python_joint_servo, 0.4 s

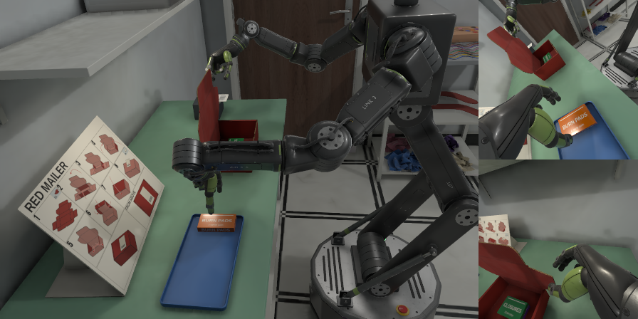R joints 43 33 -16 86 68 -70 31, 604 -193 1043, 0 71 -71, 100 0 1, 32, tips 15 23 124, 24 70 126, 6 70 125, -10 40 66, -21 39 59. L joints 57 44 -37 49 91 -96 -92, 529 379 917, 0 0 -100, -4 100 0, 72, tips 15 -3 124, 24 -90 125, 7 -90 125, -10 -40 66, -22 -39 60. Torso joints 463. Base. Camera 308 1133 1517, 16 -83 -53, -99 -13 -8
right.servo_j([0.752, 0.573, -0.279, 1.497, 1.180, -1.222, 0.539])
right.gripper.move(0.032)
right.move_thumb(0.015, 0.023, 0.124)
right.move_index(0.024, 0.070, 0.126)
right.move_middle(0.006, 0.070, 0.125)
right.move_ring(-0.010, 0.040, 0.066)
right.move_little(-0.021, 0.039, 0.059)
left.servo_j([0.994, 0.763, -0.645, 0.850, 1.587, -1.680, -1.603])
left.gripper.move(0.072)
left.move_thumb(0.015, -0.003, 0.124)
left.move_index(0.024, -0.090, 0.125)
left.move_middle(0.007, -0.090, 0.125)
left.move_ring(-0.010, -0.040, 0.066)
left.move_little(-0.022, -0.039, 0.060)
torso.move(0.463)
base.move(0.000, 0.000, 0.000)

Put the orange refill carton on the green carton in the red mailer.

right.move_thumb(0.015, 0.024, 0.125)
right.move_middle(0.006, 0.071, 0.126)
right.move_ring(-0.010, 0.040, 0.067)
left.servo_j([0.949, 0.707, -0.647, 0.711, 1.554, -1.597, -1.716])
left.gripper.move(0.060)
left.move_thumb(0.015, -0.009, 0.124)
left.move_index(0.024, -0.086, 0.125)
left.move_middle(0.006, -0.086, 0.125)
left.move_ring(-0.010, -0.041, 0.065)
left.move_little(-0.021, -0.039, 0.060)
